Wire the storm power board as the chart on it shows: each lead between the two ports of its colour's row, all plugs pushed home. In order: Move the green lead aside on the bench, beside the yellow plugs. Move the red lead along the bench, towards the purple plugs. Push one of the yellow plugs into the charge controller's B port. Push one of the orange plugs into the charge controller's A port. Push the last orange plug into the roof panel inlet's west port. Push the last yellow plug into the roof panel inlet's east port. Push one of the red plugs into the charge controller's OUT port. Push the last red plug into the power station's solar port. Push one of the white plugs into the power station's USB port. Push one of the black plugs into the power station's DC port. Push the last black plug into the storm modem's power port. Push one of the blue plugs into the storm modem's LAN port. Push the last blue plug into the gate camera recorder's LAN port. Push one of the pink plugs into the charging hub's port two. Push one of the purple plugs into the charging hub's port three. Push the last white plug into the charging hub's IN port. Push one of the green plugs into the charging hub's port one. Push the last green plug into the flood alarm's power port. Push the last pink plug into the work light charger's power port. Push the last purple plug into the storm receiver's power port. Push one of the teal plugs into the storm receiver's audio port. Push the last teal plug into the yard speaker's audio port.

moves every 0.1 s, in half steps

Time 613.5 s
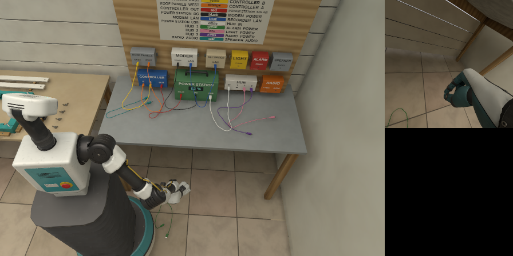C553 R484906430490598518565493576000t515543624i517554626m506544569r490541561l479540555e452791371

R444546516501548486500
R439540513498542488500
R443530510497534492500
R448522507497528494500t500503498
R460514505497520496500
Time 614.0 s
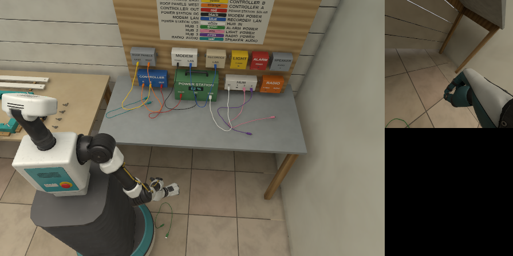C553 R470917433507598519588485546000t515543624i517554626m506544569r490541561l479540555e436802378

R474508503497512496500
hold
hold
hold
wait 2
R496498503
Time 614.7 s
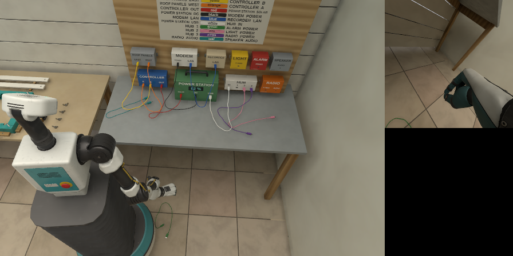C553 R467919433509598517590484541000t515542623i517554626m506544569r490541561l479540555e433803379

hold
hold
hold
B500500499
Rt501504499 B500501492
B499501480
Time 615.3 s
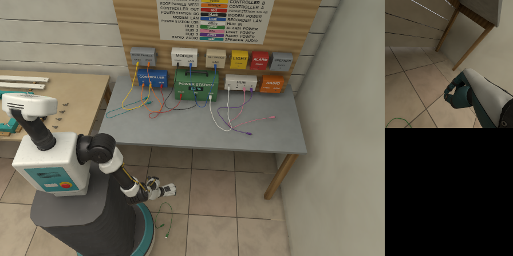C553 R467919433509598517590484541000t515542623i517554626m506544569r490541561l479540555e432803379

B498502465
B498504451
R500496500 B498505438
B497505429
B496505424
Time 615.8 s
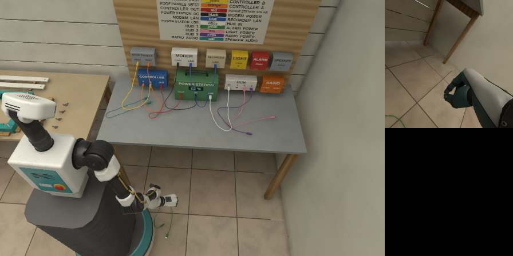C553 R471919413512598515596484524000t515542624i517554626m506544569r490541561l479540555e428803365

B497506421
B497506424
B497506428
B497505435
B498504445
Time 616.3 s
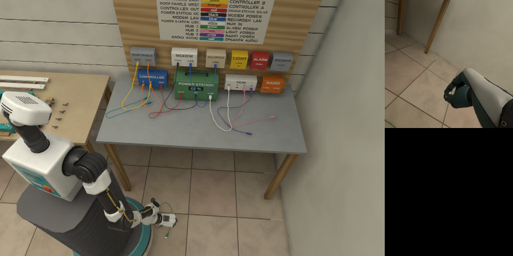C553 R471919382516598512599484498000t515542624i517554626m506544569r490541561l479540555e417803348

B498503458
B499502472
hold
R500498503500500500500
hold
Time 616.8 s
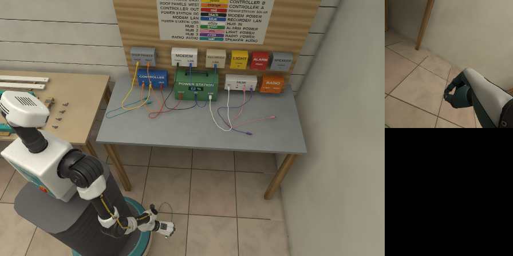C553 R469919372517598510598484490000t515542624i517554626m506544569r490541561l479540555e413803343

hold
hold
hold
R498498501
R498504501e501506502
R501512502e501516502
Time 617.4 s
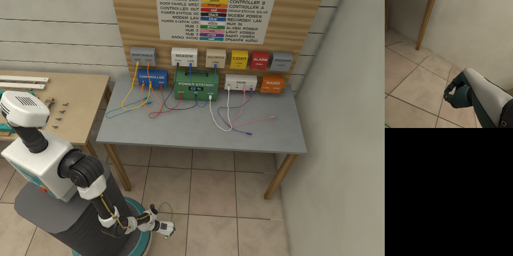C553 R469919372517598510598484490000t515542624i517554626m506544569r490541561l479540555e413803343

R500522500e503524500
R500528500e502532499
R498534501e503538497
R498542501e503544500
R500548500e504548507
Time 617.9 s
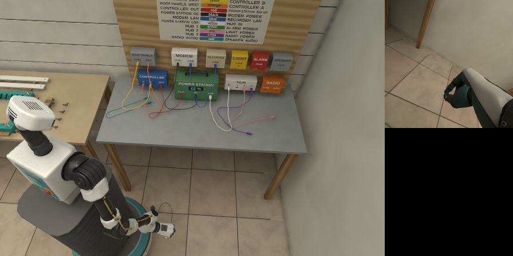C553 R469928372517598510598484490000t515542624i517554626m506544569r490541561l479540555e413812343

R499554498e504552517
R499550498e503548510
R498544501e504546505
R498542501e503544500
R498542501498500501500e503544500
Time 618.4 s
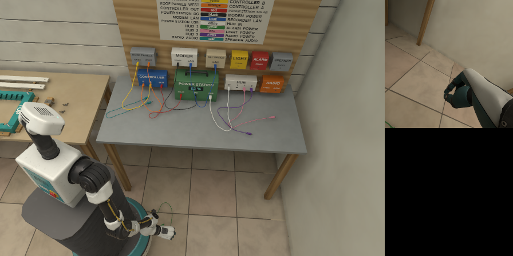C553 R469941371517598510598484490000t515542624i517554626m506544569r490541561l479540555e413824345

R499542498e503544500
R500538500e503542497
R499542498e501544502
R499544498e502546506
R499544498e502546506
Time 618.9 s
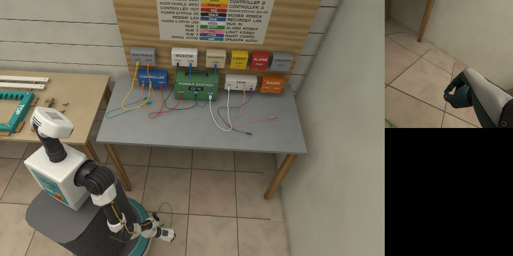C553 R469952371516598510598485490000t515542624i517554626m506544569r490541561l479540555e414835345

R500540503e501544502
R501538502e502544499
R500538500e503544497
R499542498e503546503
R499542498e503546503
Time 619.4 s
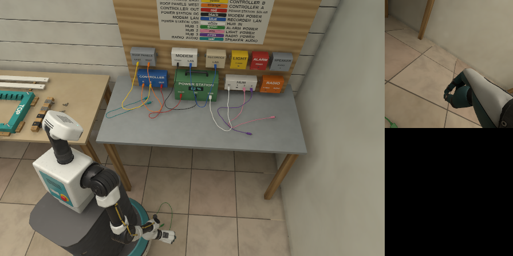C553 R469963371516598510598485490000t515542624i517554626m506544569r490541561l479540555e414846345

R500542500e503544503
R500540500t500503499e503544500
R498540501e502544499
R497542500e503544500
R499540498e502544499
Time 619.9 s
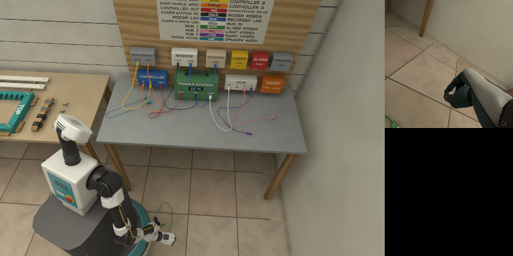C553 R469974371516598509598485490000t515542624i517554626m506544569r490541561l479540555e415857345

R500538500499500498500e503544497
R500540500e505544496
R497546500e503548500
R500544500e504548499
R500544500e504546499
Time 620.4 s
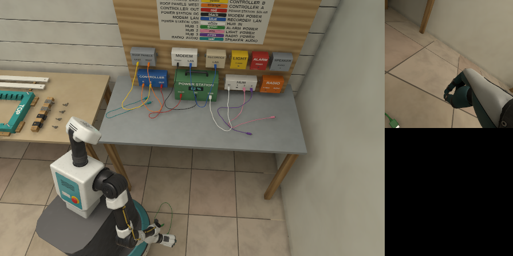C553 R469985371516598509598484490000t515542624i517554626m506544569r490541561l479540555e415868345

R500542500e504546499
R498544501e504546499
R500542503e506546498
R501542502e506546498
R501542502e507546499
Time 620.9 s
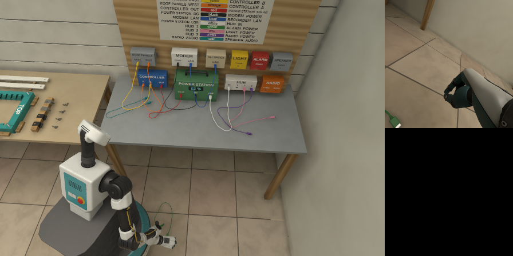C553 R469996371516598509598484490000t515542624i517554626m506544569r490541561l479540555e416880344

R503538503e507544496
R501532504503500500500e508540491
R501526504e508534488
R500518503e505524493
R501508504502500499500e503516500
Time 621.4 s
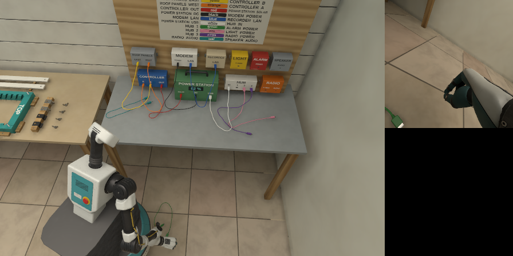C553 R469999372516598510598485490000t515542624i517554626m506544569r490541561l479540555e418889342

R501500502
hold
hold
R499500498
hold
hold
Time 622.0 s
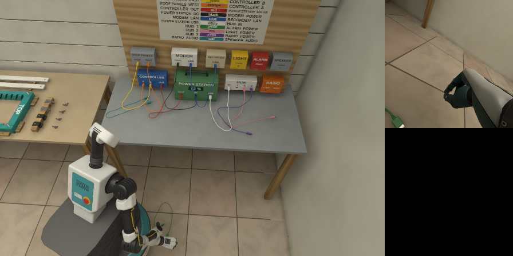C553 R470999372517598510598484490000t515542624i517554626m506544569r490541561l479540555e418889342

R495510509498502504500t501501499i500500499
R486526524497506513500t500492500i499507500m500500503r500500502l500500502
R482538538498510517500t500483500i498515500m500500505r500499505l500500503
R479544540498510520500t500482501i498515501m500500502
R479544540496510521500m500500502
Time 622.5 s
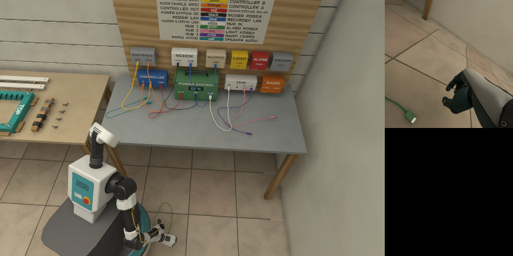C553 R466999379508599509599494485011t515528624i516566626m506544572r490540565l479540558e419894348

R479544540496510521500t500495500i499504500m500500502l500499501
R480542539496510521500t500499500m500500502
R480542539496510521500l500499501
R480542539496510521500
R479544540496510521500t500501500
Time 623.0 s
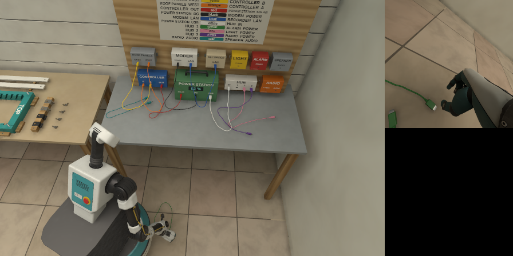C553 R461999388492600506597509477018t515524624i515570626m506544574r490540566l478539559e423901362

R484532531497508515500
hold
R497500503
hold
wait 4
R499498496
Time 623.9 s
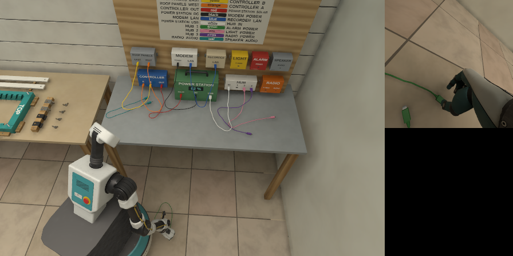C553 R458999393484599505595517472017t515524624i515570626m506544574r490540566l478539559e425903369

hold
hold
hold
R494514499496498508500i500498500
R488532502494496515500t500501500i499500500
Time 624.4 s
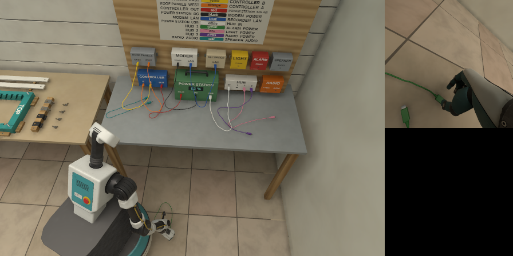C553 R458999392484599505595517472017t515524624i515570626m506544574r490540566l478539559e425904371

R487536503494496512500
R488530502
R492520499
R493512501
Ri500502500
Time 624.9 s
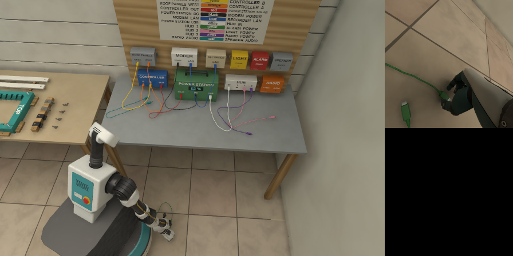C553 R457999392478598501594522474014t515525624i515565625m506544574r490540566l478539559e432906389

Rt500504500i500499501e505502525
R485502504501500504500
Rt500504500i500501501
Rt500499500i500500501
Rt500498500
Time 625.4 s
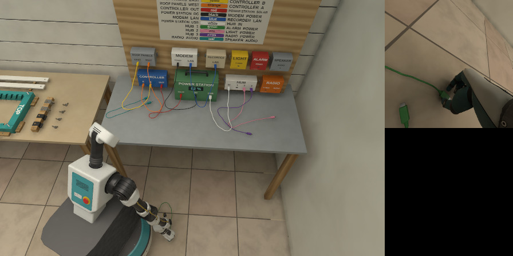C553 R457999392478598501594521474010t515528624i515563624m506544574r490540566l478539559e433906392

hold
hold
hold
hold
Rt500501500i499504501
